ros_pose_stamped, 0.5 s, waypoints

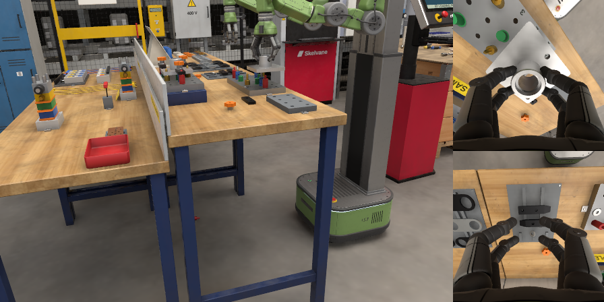R 529 -413 1070, 0 0 -100, 0 100 0, 36, tips 19 -26 146, 18 26 147, -18 26 146, -18 -25 146. L 540 144 1032, 0 1 -100, -70 72 1, 35, tips 19 25 146, 18 -26 146, -18 -26 146, -18 26 146. Base. Camera 1121 1596 1225, -24 -90 -37, -96 27 -4
right_pose: {position: {x: 0.5287, y: -0.4128, z: 1.0705}, orientation: {x: 0.000, y: -1.000, z: -0.001, w: 0.000}}
right_gripper: {position: 0.0360}
right_thumb: {thumb_x: 0.0185, thumb_y: -0.0262, thumb_z: 0.1463}
right_index: {index_x: 0.0184, index_y: 0.0259, index_z: 0.1466}
right_middle: {middle_x: -0.0184, middle_y: 0.0256, middle_z: 0.1465}
right_ring: {ring_x: -0.0184, ring_y: -0.0255, ring_z: 0.1462}
left_pose: {position: {x: 0.5401, y: 0.1441, z: 1.0319}, orientation: {x: -0.376, y: 0.927, z: 0.004, w: 0.002}}
left_gripper: {position: 0.0355}
left_thumb: {thumb_x: 0.0190, thumb_y: 0.0252, thumb_z: 0.1455}
left_index: {index_x: 0.0184, index_y: -0.0263, index_z: 0.1456}
left_middle: {middle_x: -0.0184, middle_y: -0.0261, middle_z: 0.1456}
left_ring: {ring_x: -0.0184, ring_y: 0.0255, ring_z: 0.1456}
base: {forward: 0.0000, left: 0.0000, turn_left: 0.000}

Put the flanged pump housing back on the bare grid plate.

right_pose: {position: {x: 0.5284, y: -0.4135, z: 1.0701}, orientation: {x: 0.000, y: -1.000, z: -0.001, w: 0.000}}
right_gripper: {position: 0.0363}
right_index: {index_x: 0.0184, index_y: 0.0265, index_z: 0.1465}
right_middle: {middle_x: -0.0184, middle_y: 0.0258, middle_z: 0.1464}
right_ring: {ring_x: -0.0184, ring_y: -0.0256, ring_z: 0.1461}
left_pose: {position: {x: 0.5412, y: 0.0167, z: 1.0438}, orientation: {x: -0.381, y: 0.925, z: 0.002, w: 0.000}}
left_gripper: {position: 0.0205}
left_thumb: {thumb_x: 0.0181, thumb_y: -0.0039, thumb_z: 0.1325}
left_index: {index_x: 0.0184, index_y: 0.0157, index_z: 0.1245}
left_middle: {middle_x: -0.0184, middle_y: 0.0158, middle_z: 0.1245}
left_ring: {ring_x: -0.0184, ring_y: -0.0155, ring_z: 0.1245}
